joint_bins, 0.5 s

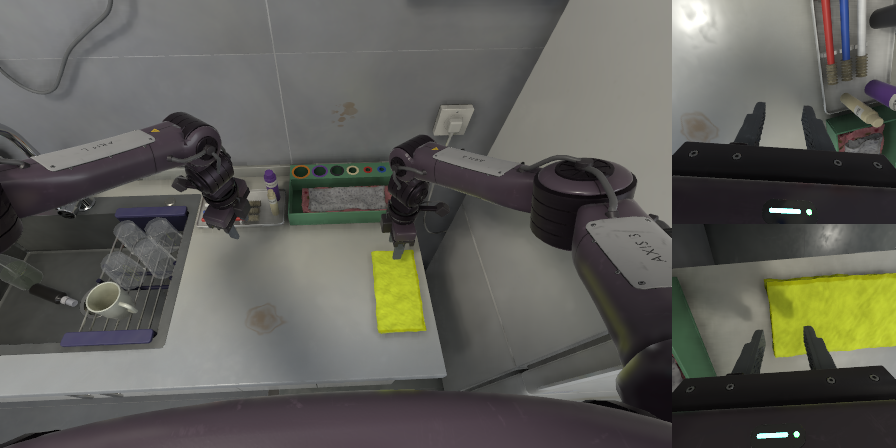R joints 70 19 -104 51 -68 1 33, 535 -176 51, -11 0 -99, -99 -1 11, 44. L joints 79 33 -102 72 -66 -7 19, 567 208 128, 9 1 -100, 94 -33 8, 42. Torso joints 869. Base. Camera 129 -3 768, 56 -3 -83, -5 -100 0

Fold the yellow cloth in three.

117 115 123 101 138 133 118 102 128 128 128 128 128 128 128 97 128 128 128 128
